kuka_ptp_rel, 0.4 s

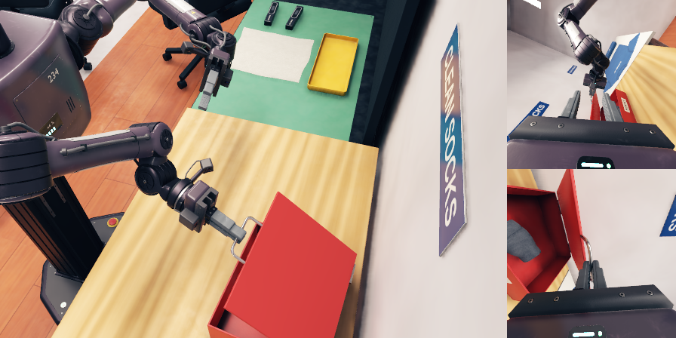R joints 121 13 -128 110 -85 -54 -61, 615 -148 259, 94 -28 -22, 22 -2 98, 6. L joints 49 89 -60 120 2 51 9, 439 151 318, 14 -99 0, -31 -5 -95, 40. Torso joints 681. Base. Camera 755 -528 961, -18 61 -77, 96 28 0

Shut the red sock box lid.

R: PTP_REL {A1 -1.36, A2 -18.08, A3 -14.48, A4 2.50, A5 2.34, A6 7.44, A7 21.97}
R: GRIP(0.0)
L: PTP_REL {A1 -0.03, A2 -0.02, A3 -0.03, A4 0.03, A5 -0.03, A6 -0.05, A7 -0.09}
